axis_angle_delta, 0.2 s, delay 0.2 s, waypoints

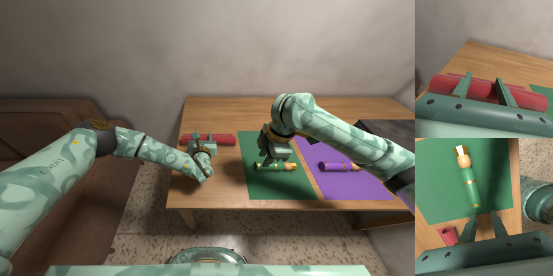R 421 -198 115, -1 0 -100, -100 0 1, 32. L 580 19 54, 96 -1 -29, -1 -100 0, 52. Base. Head 0 50. Camera 168 0 527, 64 0 -77, 0 -100 0

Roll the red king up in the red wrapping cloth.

right position: 0.0 0.0 0.0; rotation: -0.62 -0.59 -0.52 0.6
left position: 2.5 0.0 -0.7; rotation: 0.36 0.91 0.22 0.7
base: 0.0 0.0 0.0
head: -0.1 0.0
